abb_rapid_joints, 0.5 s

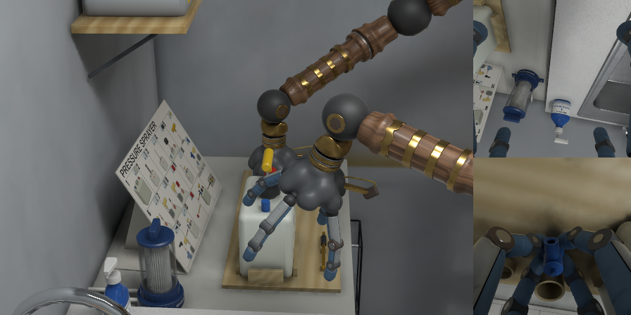R joints -3 54 -91 51 61 -68 -20, 660 131 43, 0 0 -100, 16 99 0, 21, tips 0 -20 177, 21 0 179, 0 21 178, -19 0 179. L joints -48 -51 69 132 44 -81 -10, 403 543 268, 36 4 -93, -91 23 -35, 195, tips 0 110 179, 110 0 179, 0 -110 179, -110 0 179. Torso joints 637. Base. Camera -191 1672 1084, 47 -76 -45, -86 -52 -3
T_ROB_R: MoveAbsJ [-3.4,54.2,-90.8,50.9,61.2,-67.8,-20.3], vmax, fine, tool0;
T_ROB_R: g_MoveTo 21.3;
T_ROB_R: Set_thumb [0.0,-20.3,177.4];
T_ROB_R: Set_index [21.4,0.5,178.5];
T_ROB_R: Set_middle [-0.3,20.6,177.8];
T_ROB_R: Set_ring [-19.1,-0.1,179.1];
T_ROB_L: MoveAbsJ [-48.5,-50.6,69.2,132.0,43.9,-81.4,-9.8], vmax, fine, tool0;
T_ROB_L: g_MoveTo 195.4;
T_ROB_L: Set_thumb [0.0,109.8,178.8];
T_ROB_L: Set_index [109.8,0.0,178.8];
T_ROB_L: Set_middle [0.0,-109.8,178.8];
T_ROB_L: Set_ring [-109.8,0.0,178.8];
Set_torso [636.8];
Set_base [0.0,0.0,0.0];

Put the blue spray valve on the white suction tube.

T_ROB_R: MoveAbsJ [3.4,59.6,-91.5,66.7,62.2,-77.3,-13.7], vmax, fine, tool0;
T_ROB_R: g_MoveTo 6.3;
T_ROB_R: Set_thumb [0.0,6.0,159.9];
T_ROB_R: Set_index [-20.1,0.1,148.2];
T_ROB_R: Set_middle [0.0,-18.1,149.0];
T_ROB_R: Set_ring [23.6,-0.1,146.9];
T_ROB_L: Set_index [109.9,0.0,178.8];
T_ROB_L: Set_ring [-109.9,0.0,178.8];
